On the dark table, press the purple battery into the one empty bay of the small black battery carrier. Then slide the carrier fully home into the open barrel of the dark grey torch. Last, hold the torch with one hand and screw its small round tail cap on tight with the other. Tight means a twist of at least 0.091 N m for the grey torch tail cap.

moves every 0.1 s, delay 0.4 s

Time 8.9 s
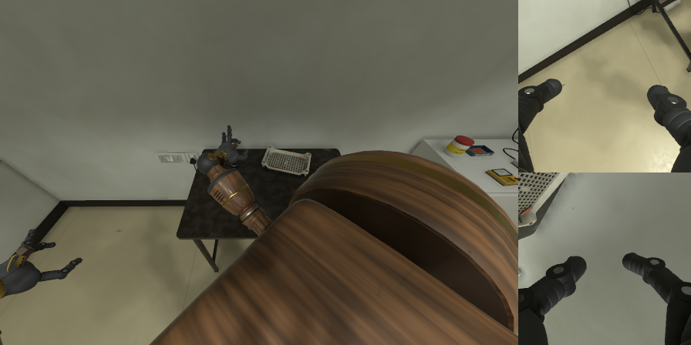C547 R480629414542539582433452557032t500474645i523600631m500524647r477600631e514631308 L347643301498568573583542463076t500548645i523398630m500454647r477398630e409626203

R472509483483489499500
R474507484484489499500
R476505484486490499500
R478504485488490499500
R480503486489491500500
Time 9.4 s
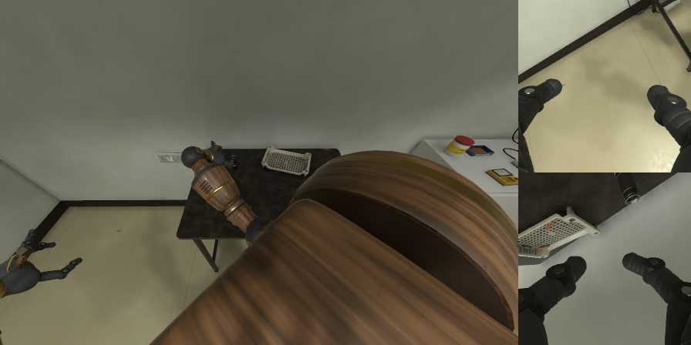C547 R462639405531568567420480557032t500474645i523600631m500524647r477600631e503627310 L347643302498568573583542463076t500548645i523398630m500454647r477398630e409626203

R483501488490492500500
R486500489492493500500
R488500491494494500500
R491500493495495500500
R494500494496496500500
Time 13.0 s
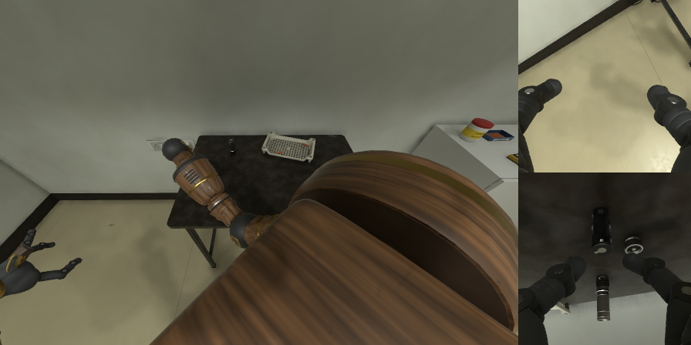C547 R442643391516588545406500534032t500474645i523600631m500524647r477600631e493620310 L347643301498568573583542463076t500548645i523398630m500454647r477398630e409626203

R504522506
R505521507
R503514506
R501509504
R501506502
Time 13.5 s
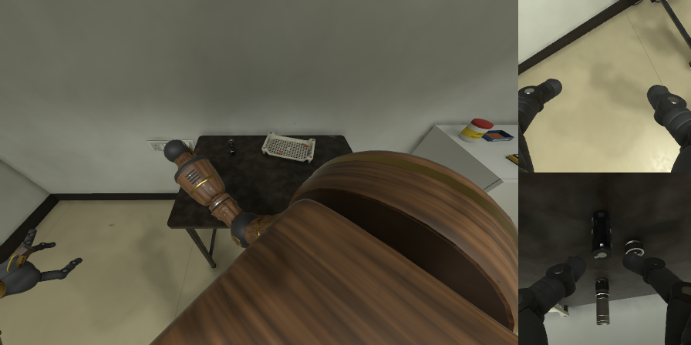C547 R443645392516588544406500533032t500474645i523600631m500524647r477600631e493621311 L347643302498568573583542463076t500548645i523398630m500454647r477398630e409626203

R501503501
hold
hold
hold
Rt500505500i500502498m500494500r500502498
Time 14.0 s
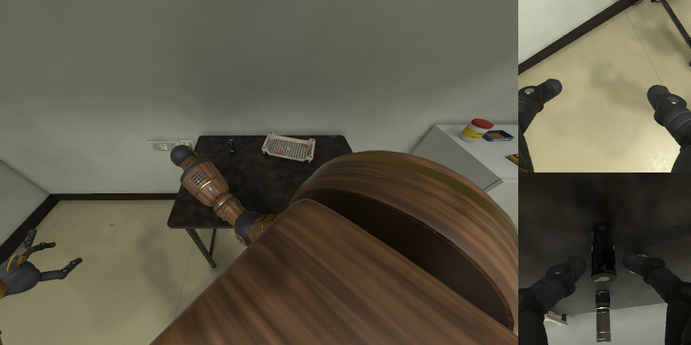C547 R444653395516589544406500533032t500474645i523600631m500524647r477600631e496622312 L347644301498568573583542463076t500548645i523398630m500454647r477398630e409626203

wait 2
Rt500505500m500494500
Rt500505500
hold
Rt500504499m500493497
Rt500509496i500499500m500484492r500499500
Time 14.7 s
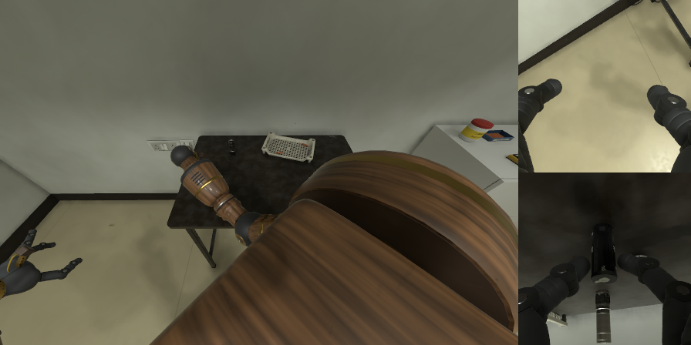C547 R444653395516589544406500533023t500478645i523600632m500519647r477600632e496622312 L347643301498568573583542463076t500548645i523398630m500454647r477398630e409626203

Rt500514494i500496503m500477489r500496503
Ri500494505r500494505
R500494499t500514494i500495503r500495504 L507497507503501497500
R498485498i500497502r500497502 L519493520508502492500
R495481496501503506500i500498502m500478490r500497502 L528490530511503488500
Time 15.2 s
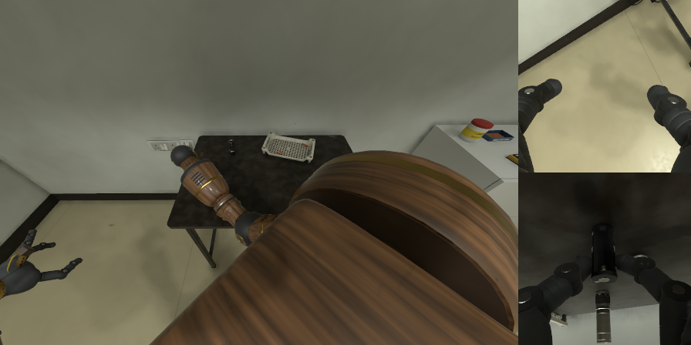C547 R444653395516589544406500533016t500481645i523599633m500515646r477599633e496622312 L347643301498568573583542463076t500548645i523398630m500454647r477398630e409626203

R493483494501510515500i500494504 L531490533512503487500
R491487491501516521500i500496503r500498501 L531490533512504487500
R489489489500518524500i500499501r500498501 L531489533512505487500
R487492487499518525500r500497501 L530489533512505486500
R487492488498519525500r500496502 L530490533511505486500
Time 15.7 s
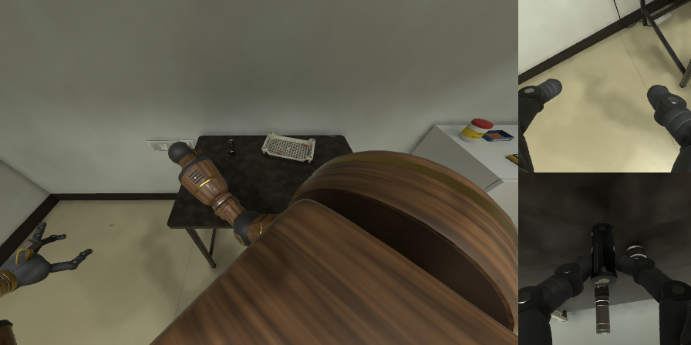C547 R443648394513589544406497535015t500482644i523591639m500514646r477590639e495621312 L354641309507560580586536465076t500548645i523398630m500454647r477398630e411627207

R487492487497518525500r500495503 L531490533511505486500
R487492488495518525500r500494503 L531490533511505486500
R487493487493517525500 L530490533510506486500
R487492488492517525500 L530491533510507487500
R487492488491517524500r500498501 L529491531509507487500
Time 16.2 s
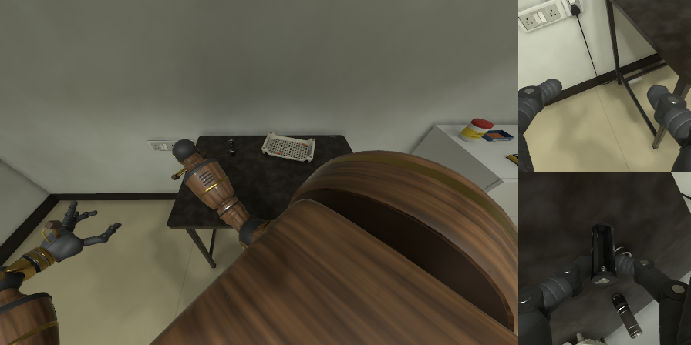C547 R436643388488589543433461563015t500482644i523587641m500514646r477586641e499625308 L371635328527537589591521463076t500548645i523398630m500454647r477398630e418628219

R487493488489516524500 L527491529508506488500
R487492488488515524500 L521493523507505491500
R488492488486515524500 L513496513504503494500
R487492488485514523500 L506498506
R487493487484513522500
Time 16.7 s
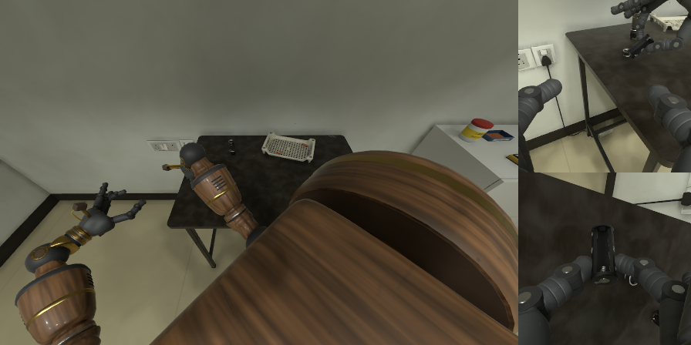C547 R428638381462583541480449584015t500482644i523587641m500514646r477580644e504629303 L388630346544511589589505455076t500548645i523398630m500454647r477398630e423625233

R486493488483513522500
R487493488482512523500
R487492488481511522500
R487493488479510521500
R486493488478509521500
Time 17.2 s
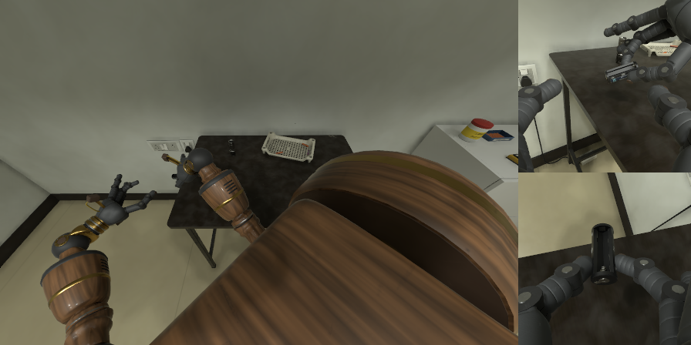C547 R420634374438571534523474594015t500482644i523587641m500514646r477579645e510632300 L395627353549500587587500451076t500548645i523398630m500454647r477398630e424622239

R486493488477508520500
R487494488478506518500
R488494489480505517500
R491495492484504513500
R495497495490502508500
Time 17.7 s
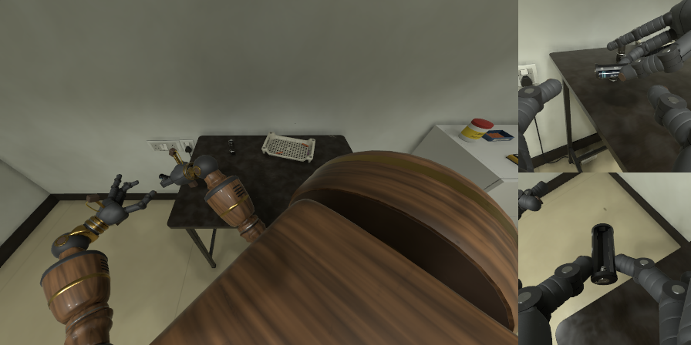C547 R412630368419553526543524587015t500482644i523587641m500514646r477579645e514635297 L395627353549500587587500451076t500548645i523398630m500454647r477398630e424622239

R498498497495501504500
hold
hold
hold
hold
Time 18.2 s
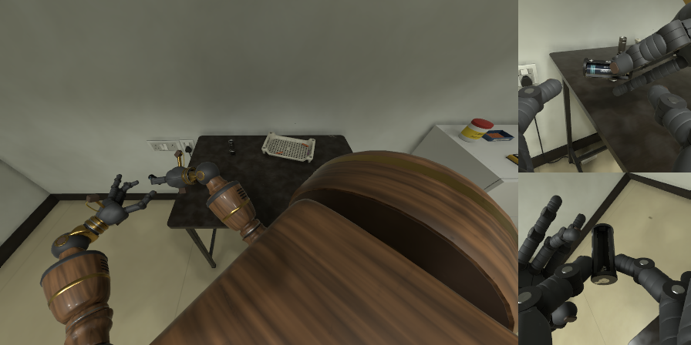C547 R406627363409537519539561569015t500482644i523587641m500514646r477579645e516635295 L395627353549500587587500451076t500548645i523398630m500454647r477398630e424622239

Rt500514494m500479491r500499500 L501499500
hold
L501499500
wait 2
L508500512501501500500t500496500m500504500
L516500524t500495500m500505500
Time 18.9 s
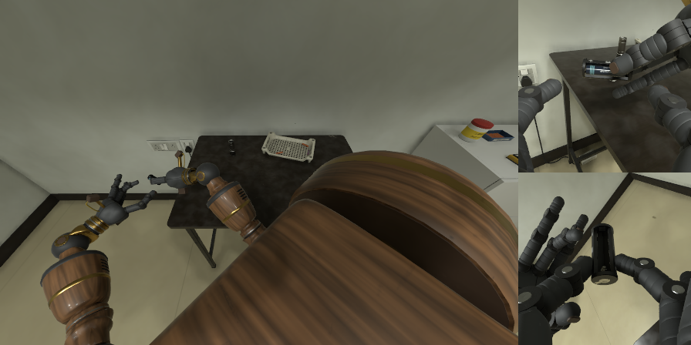C547 R406627362409537518539563568015t500483644i523587641m500515646r477578645e516635295 L395627353549500587587500451076t500548645i523398630m500454647r477398630e424622239

L515499523500500501500
L510500514t500501500m500501500
L504500507t500496500m500507500
L502500504t500498500m500501500
Lt500494499i500501501m500509499r500501501
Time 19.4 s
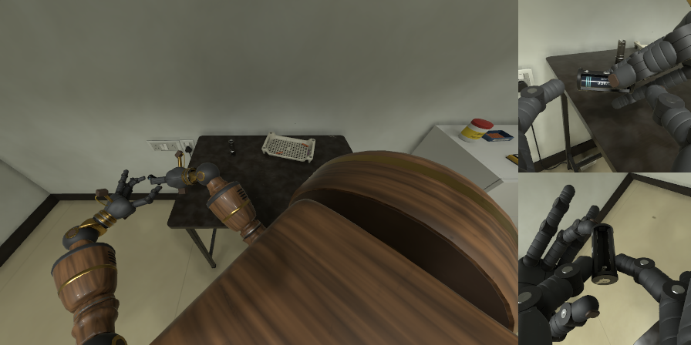C547 R406627362409537518539562568015t500483644i523587641m500515646r477578645e516635295 L399627360550499587587500450070t500545645i523398630m500458647r477398630e425620243

Lt500499500i500500499m500498500r500500499
Lm500497500
Lt500502500
Lt500496500m500505500
Lt500495500m500505500
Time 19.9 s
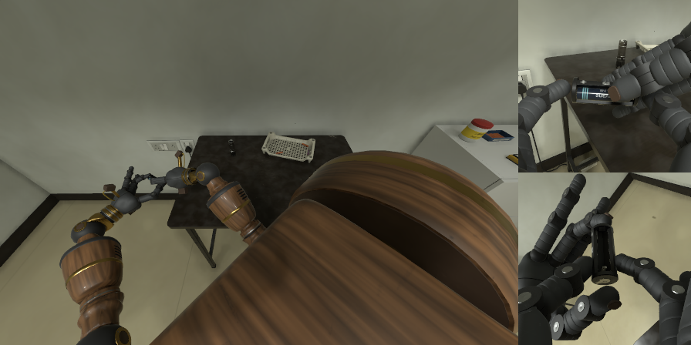C547 R406627362409537518539563568015t500483644i523587641m500515646r477578645e516635295 L401627363549500587587501451060t500541645i523398630m500464646r477398630e426618246

Lm500505500
Lt500495500m500505500
Lt500495500m500505500
Lt500495500m500501500
Lt500494499i500496497m500510498r500496497
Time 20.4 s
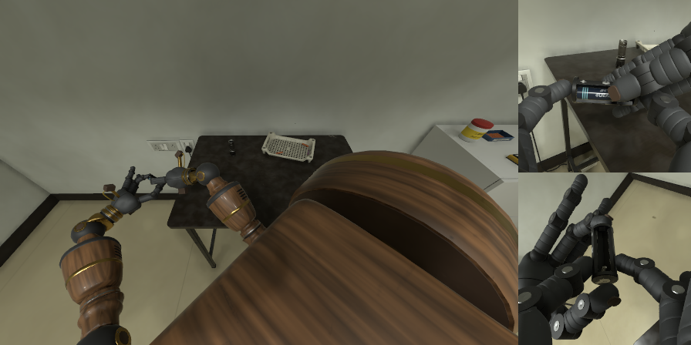C547 R406627362409537518539563568015t500483644i523587641m500515646r477578645e516635295 L401627363549500587587501451057t500539645i523402633m500464647r477402633e426618246

Lt500481495i500499499m500530490r500499499
Lt500469489i500502502m500547479r500502502
Lt500466487i500506505m500549476r500506505
Li500506505m500548477r500506505
Lt500469489i500506505m500546479r500506505
Lt500471490i500506504m500544481r500506504
Lt500472491m500542483
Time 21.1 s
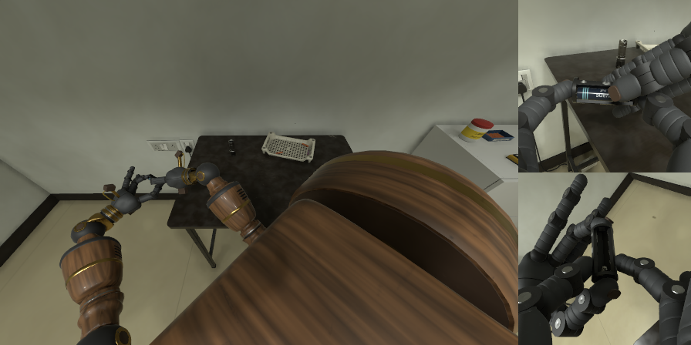C547 R406627362409537518539563568014t500483644i523587641m500515646r477578645e516635295 L401627363549500587587501451049t500534645i523401632m500468646r477401632e426618246

Lt500473492i500503502r500503502
Rt500510496i500501499m500484494 Li500505503m500541484r500505503
Rt500504499m500494498 Lt500474492m500540484
Rt500499500i500501500m500501500
Rt500498500i500502499m500502500
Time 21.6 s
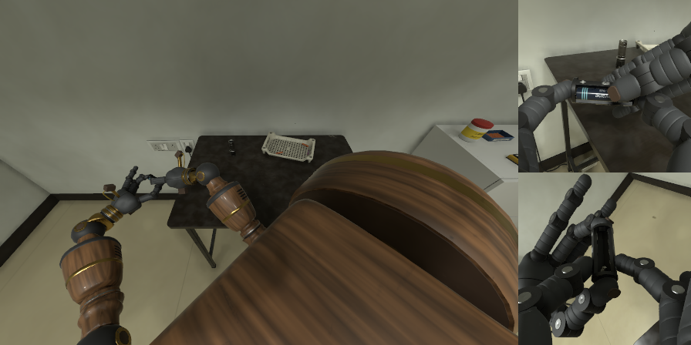C547 R406627362409537518539563568014t500483644i523587641m500515646r477578645e516635295 L401627363549500587587501451049t500534644i523411639m500467646r477411639e426618246

Rt500497500m500503500 Li500502501m500540485r500502501
Rt500496500m500504500
Rt500492500i500507495m500508500r500512494
Rt500494500i500510493r500517491 Li500502501r500502501
Rt500496500i500507494r500519488
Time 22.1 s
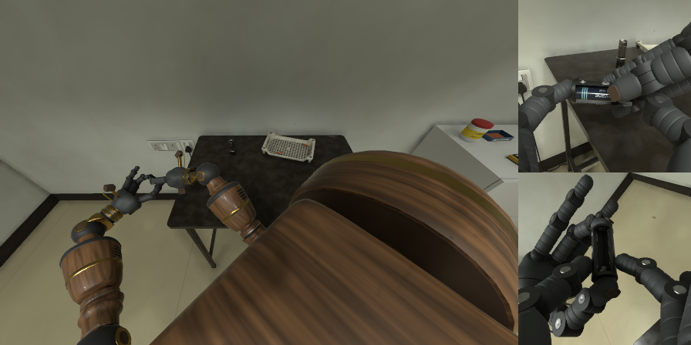C547 R406627362409537518539563568019t500480644i523587641m500517646r477578645e516635295 L401627363549500587587501451049t500534644i523415642m500467646r477415642e426618246

Ri500510492
R501499500i500508493r500505496 Li500502501r500502501
R506496499i500508493r500505496
R511493499i500506494r500504497
R515490501i500504496r500504497
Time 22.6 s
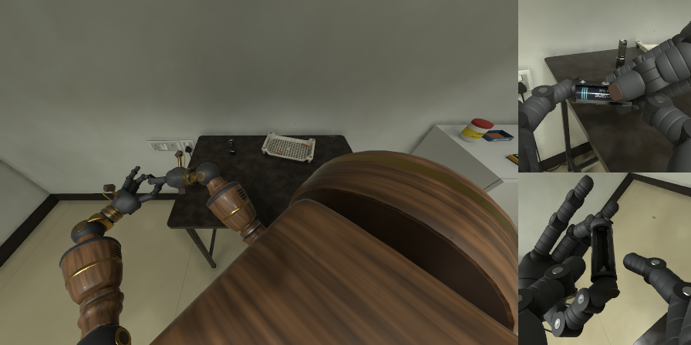C547 R406627362409537518539563568033t500474645i523593637m500525647r477595635e516635295 L401627363549500587587501451049t500534644i523417643m500467646r477417643e426618246

R517488502r500504496
R513491501i500506494
R507495501r500504496
R502497500r500503498
Ri500504496
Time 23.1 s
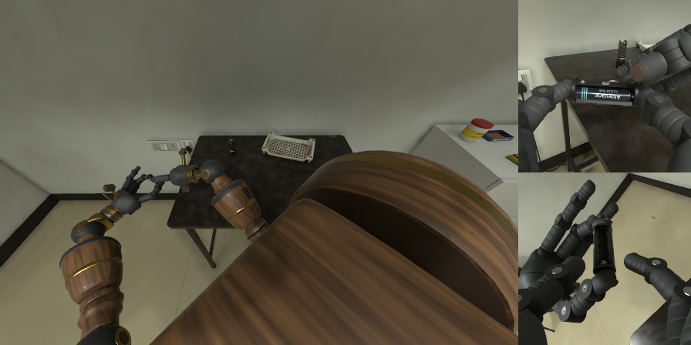C547 R411623363409536519539563568034t500473645i523598633m500525647r477599632e519636296 L401627363549500587587501451049t500534644i523419644m500467646r477419644e426618246

Rr500504497
Ri500504496r500502498
Ri500504496
hold
R503498500t500503500m500496500
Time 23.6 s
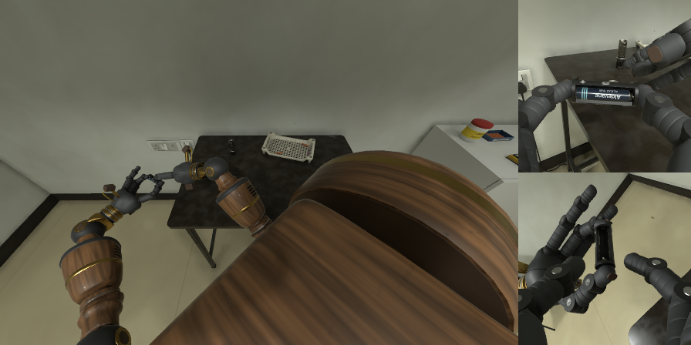C547 R414621363409537518539563568034t500473645i523599632m500525647r477601631e523636298 L401627363549500587587501451049t500534644i523419644m500467646r477419644e426618246

R513490497501500499500t500504500i500504496m500495500
R523482495502500496500
R519483496507500486500t500503500m500495499r500502498
R511490499512500476500t500513496i500502498m500481493r500499500
R507495502513499471500t500503500i500504496m500495499r500502498
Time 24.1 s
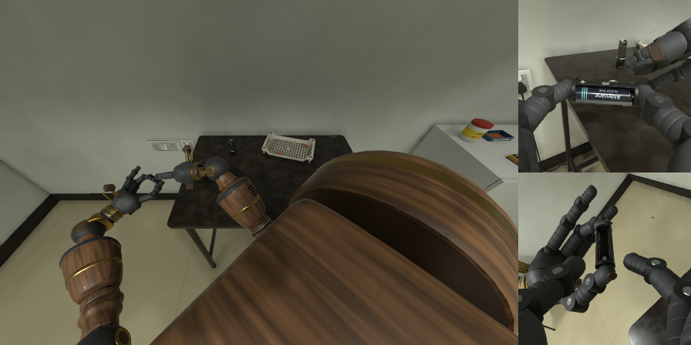C547 R415621363409537518539562568032t500474645i523598633m500523647r477600631e523636298 L401627363549500587587501451049t500534644i523419644m500467646r477419644e426618246

R508499505512499470500t500499501i500502498m500504502
R514501509511497469500r500503498
R522503513510496469500i500502498m500507502r500503498
R530505519508496472500r500504496
R536507522505496476500i500504497
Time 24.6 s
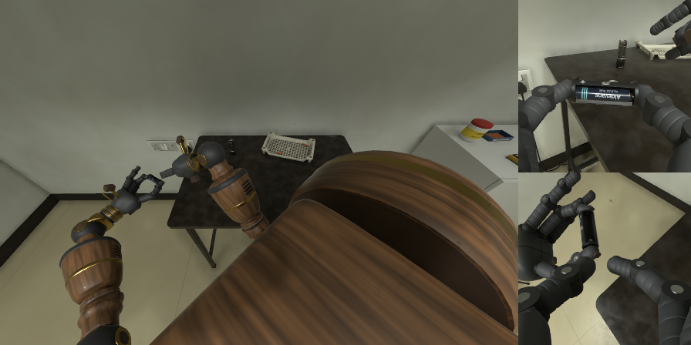C547 R424615363427563527556533577011t500482643i523597634m500511644r477598634e515634299 L401627363549500587587501451049t500534644i523419644m500467646r477419644e426618246

R541508525504497480500r500504497
R543509527503497484500r500502498
R544509527502497487500i500504496r500504497
R544509527501497488500i500504496
R544509526501498489500r500501499
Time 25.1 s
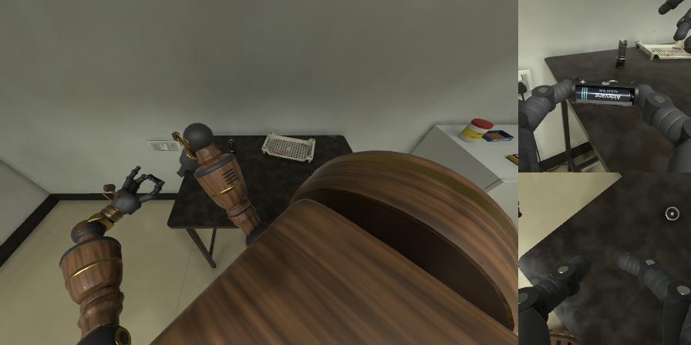C547 R440619372462586534556492583024t500478645i523596635m500520647r477599632e504628306 L401627363549500587587501451049t500534644i523419644m500467646r477419644e426618246

R544509526501498490500
R544509526500498491500r500501499
R544509527500498493500
R544509527500499493500
R545509526500499493500
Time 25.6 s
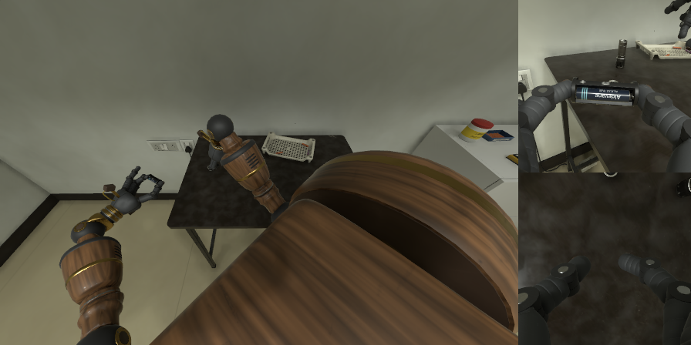C547 R464624387482592536548477585024t500478645i523599633m500520647r477602630e523627324 L401627363549500587587501451049t500534644i523419644m500467646r477419644e426618246

R545509526500498494500
R544509526500498494500
R544509527500499494500
R544509527500499494500
R544509526500499495500
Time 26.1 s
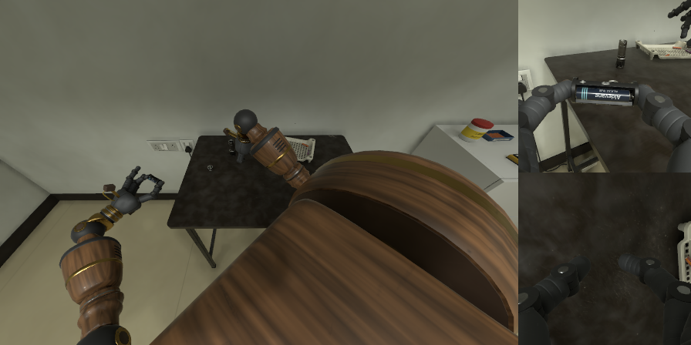C547 R489629402494593535541471586024t500478645i523599633m500520647r477601631e550619337 L401627363549500587587501451049t500534644i523419644m500467646r477419644e426618246

R545509526500499495500
R545509526500499496500
R544509526500499496500
R544509527500499496500
R544509527500499496500
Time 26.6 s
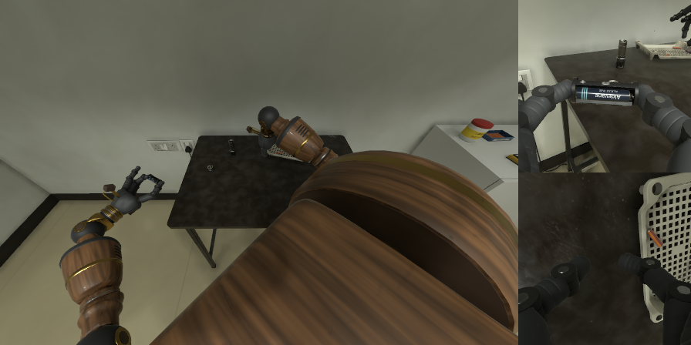C547 R513635416503594535536467587024t500478645i523599633m500520647r477601631e574604343 L401627363549500587587501451049t500534644i523419644m500467646r477419644e426618246

R544509526500499496500
R545509526500499496500
R545509526500499495500
R544509526500499495500
R540509524500499496500
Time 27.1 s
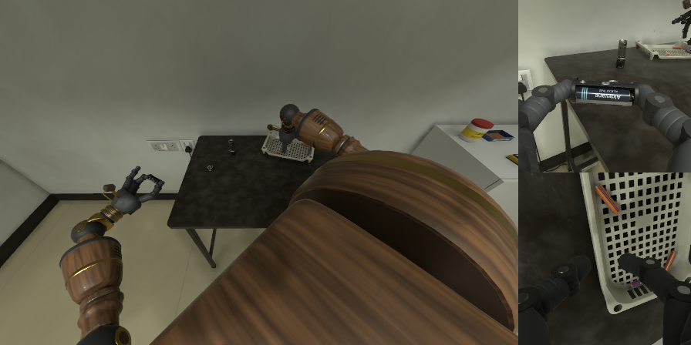C547 R538640431509594534531465588024t500478645i523599633m500520647r477601631e586590345 L401627363549500587587501451049t500534644i523419644m500467646r477419644e426618246

R535507521501499497500
R524505514501500497500
R513502508
hold
R501499501
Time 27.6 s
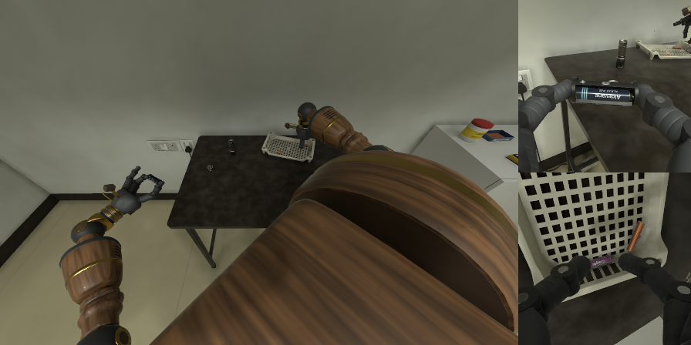C547 R561645445516593533527464589024t500478645i523599633m500520647r477601631e587587347 L401627363549500587587501451049t500534644i523419644m500467646r477419644e426618246

hold
R500500499
hold
hold
R508510499
R515520499
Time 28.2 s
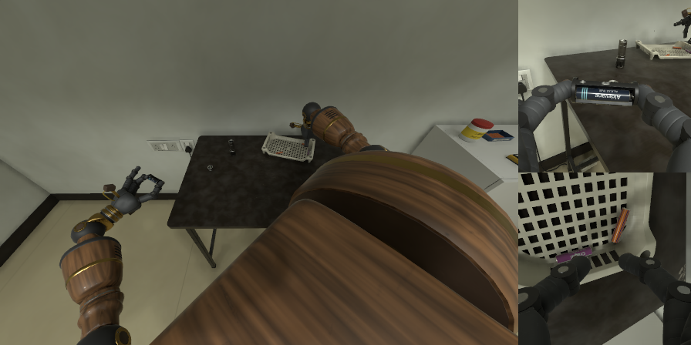C547 R567646449518592534526462589024t500478645i523599633m500520647r477601631e585588348 L401627363549500587587501451049t500534644i523419644m500467646r477419644e426618246

R512519499
R505513499
R500508499
R499505500
R496502501
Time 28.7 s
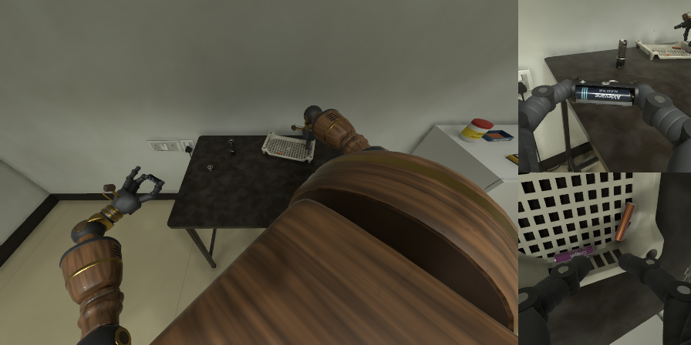C547 R570651448518592534526462589024t500478645i523599633m500520647r477601631e585589347 L401627363549500587587501451049t500534644i523419644m500467646r477419644e426618246

R494501502
R493500502
R494498502
R498496500
R503495499
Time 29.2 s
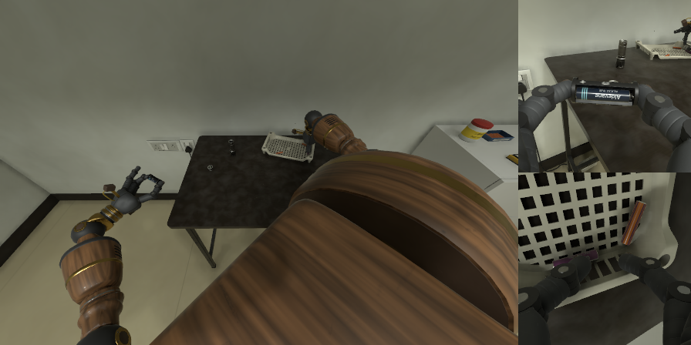C547 R570655448518592534526462589024t500479645i523599633m500520647r477601631e584591347 L401627363549500587587501451049t500534644i523419644m500467646r477419644e426618246

R507497498
R508500497
R505503498
R501504500
R497503501
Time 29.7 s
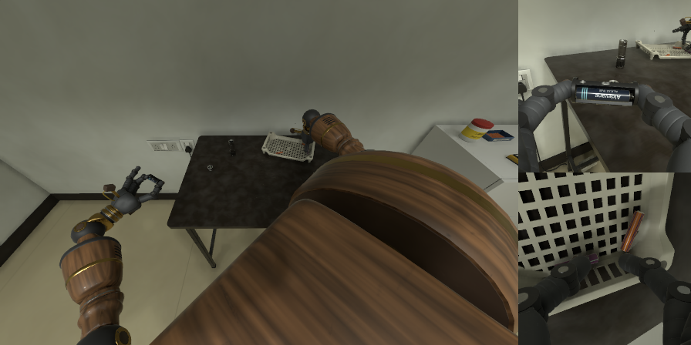C547 R569654449518592534526462589024t500478645i523599633m500520647r477601631e583591347 L401627363549500587587501451049t500534644i523419644m500467646r477419644e426618246

R493502502
R491501502
R490500503
R491498503
R493494502
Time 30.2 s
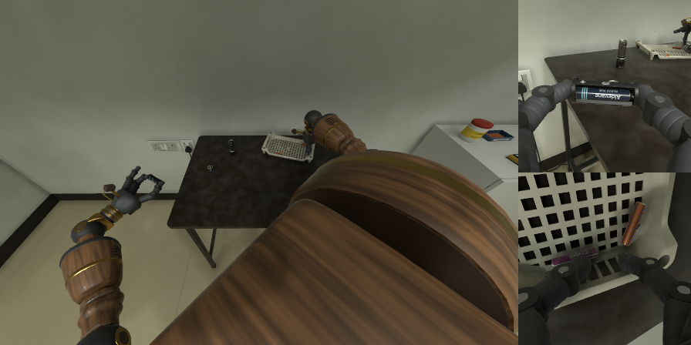C547 R570655448518592534526462589024t500479645i523599633m500520647r477601631e584591347 L401627363549500587587501451049t500534644i523419644m500467646r477419644e426618246

R497484501
R499476500
R500480499
R500489499
R500496500
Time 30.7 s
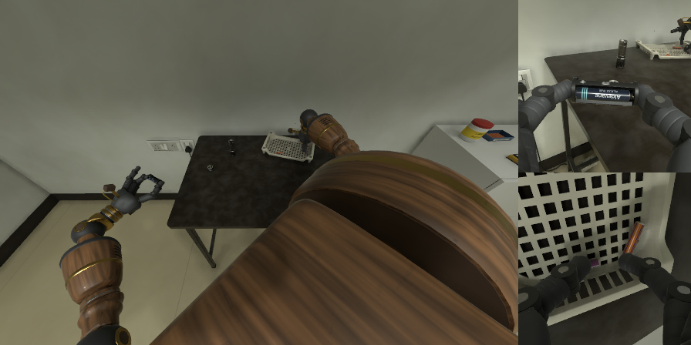C547 R565654450517592534526463589024t500478645i523599633m500520647r477601631e580593348 L401627363549500587587501451049t500534644i523419644m500467646r477419644e426618246

hold
hold
hold
R511509496
R520518494500501500500
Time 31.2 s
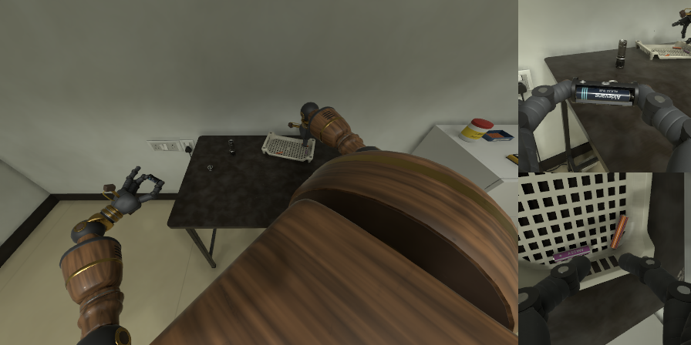C547 R565647450518592534526462589024t500478645i523599633m500520647r477601631e582589349 L401627363549500587587501451049t500534644i523419644m500467646r477419644e426618246

R516518495
R506513498
R501509499
R499506500
R496503501
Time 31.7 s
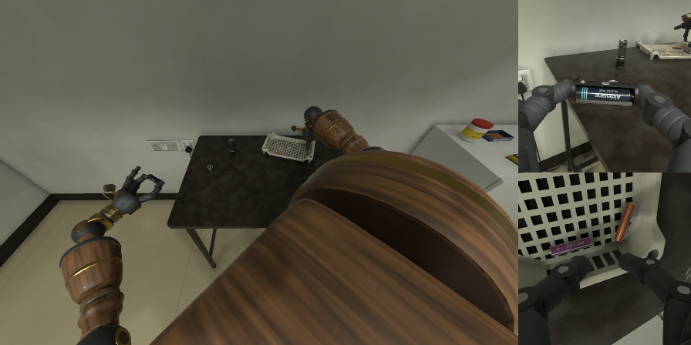C547 R570652448518592534527462589024t500478645i523599633m500520647r477601631e585589347 L401627363549500587587501451049t500534644i523419644m500467646r477419644e426618246

R493501502
R491500502
R491499502
R491499503
R491500503
